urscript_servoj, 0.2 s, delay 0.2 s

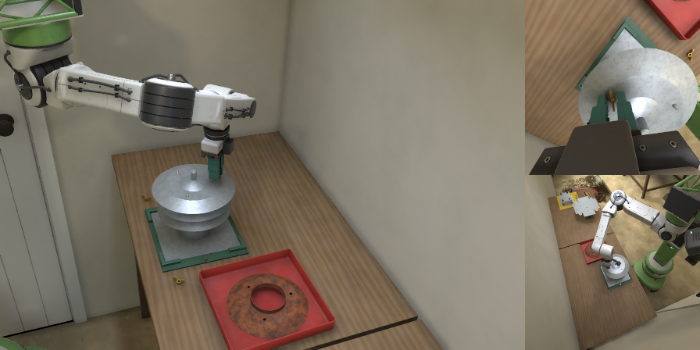R joints 77 101 -113 111 -88 65 -90, 686 -171 199, 0 0 -100, -85 -53 0, 18. Torso joints 560. Base. Camera 5 -1142 1044, 54 61 -58, 78 -63 6
servoj([1.3457, 1.7637, -1.9701, 1.9458, -1.5311, 1.1305, -1.5782])
rq_move(206)
set_torso([0.560])
set_base([0.000, 0.000, 0.0000])

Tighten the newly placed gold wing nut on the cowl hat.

servoj([1.3468, 1.7634, -1.9705, 1.9461, -1.5313, 1.1303, -1.5790])
rq_move(255)
set_base([0.000, 0.000, 0.0001])
